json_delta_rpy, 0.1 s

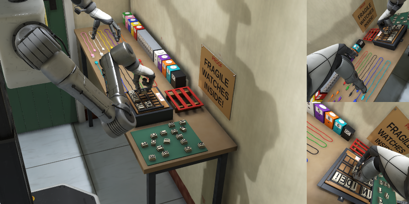R 515 45 103, -7 0 -100, 100 0 -7, 10, tips 16 34 134, 16 70 135, 7 49 68, -11 47 60. L 425 359 238, 0 0 -100, -91 42 0, 104, tips 9 10 133, 25 -112 135, 6 -113 135, -11 -113 131. Base. Camera 38 -1388 1048, 29 78 -56, 94 -34 0

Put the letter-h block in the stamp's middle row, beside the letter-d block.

{"right": {"position": {"x": -0.2, "y": 0.6, "z": -3.8}, "grip": 0.00}, "left": {"position": {"x": -0.1, "y": 0.3, "z": -0.1}}}
